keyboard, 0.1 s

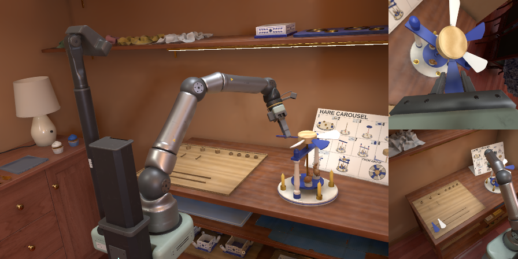R 337 547 1452, 25 86 -45, -7 -45 -89, 36. Camera 1594, -3 32 95, 100 10 0

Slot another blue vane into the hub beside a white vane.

> s5 q4 x36
